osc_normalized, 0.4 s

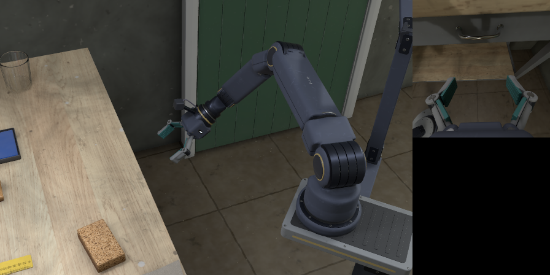R 596 -224 785, 56 56 -61, 71 -71 0, 96. Camera 42 860 1931, 28 -69 -67, -92 -40 3

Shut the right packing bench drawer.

done
